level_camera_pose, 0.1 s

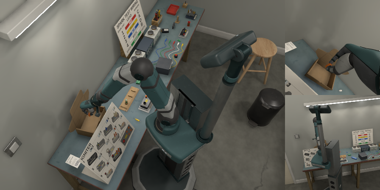R -326 1299 772, -1 100 0, -96 -1 28, 2, tips 15 34 124, 16 58 126, 7 44 65. Base. Camera 1614, 0 82 57, 100 0 0
R418825443499600500404499528002t500500500i500500500m500500500 B500500500

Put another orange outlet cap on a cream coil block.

R430825452500600500407500537000t501507498i501493497
